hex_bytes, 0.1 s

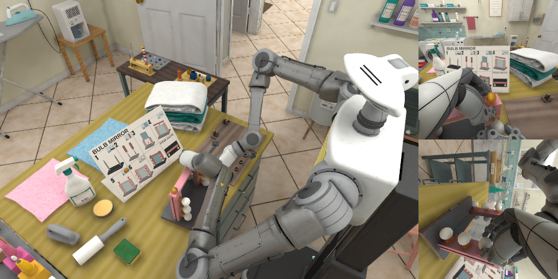R -15 940 734, -76 57 31, -38 0 -92, 23, tips 15 30 133, 27 69 135, 7 70 135, -11 46 60. L -67 910 750, 20 84 50, 93 1 -38, 24, tips 16 -32 134, 27 -72 136, 9 -72 136, -12 -47 59. Base. Camera 1120, 0 72 69, 100 1 0

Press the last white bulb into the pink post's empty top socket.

8028007FB800800800EC98008008008008008008008008008008008008058007FE800800800EA9800800800800800800800800800800800800800800800
